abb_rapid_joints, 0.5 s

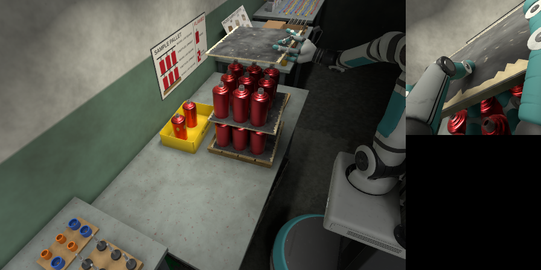R joints 60 0 125 117 68 47, 507 -357 557, 99 -6 12, 12 -1 -99, 6, tips 0 -10 146, 89 -30 145, 6 10 145, -5 10 146, -96 -33 142. Torso joints 590. Base. Camera 291 724 1040, 38 -62 -69, -89 -46 -8
MoveAbsJ [60.0,0.5,124.8,116.7,67.7,47.0], vmax, fine, tool0;
g_MoveTo 5.6;
Set_thumb [0.0,-9.6,145.8];
Set_index [89.0,-29.9,144.6];
Set_middle [6.4,9.8,144.8];
Set_ring [-5.3,9.7,145.6];
Set_little [-96.4,-32.9,141.9];
Set_torso [590.2];
Set_base [0.0,0.0,0.0];

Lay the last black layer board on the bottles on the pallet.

MoveAbsJ [57.3,-2.5,129.6,111.4,70.2,47.6], vmax, fine, tool0;
g_MoveTo 18.0;
Set_thumb [1.0,22.4,117.8];
Set_index [89.7,-28.8,144.6];
Set_middle [-1.1,-12.2,129.8];
Set_ring [-2.3,-16.3,129.6];
Set_little [-97.0,-31.4,141.8];
Set_base [0.1,0.2,0.0];
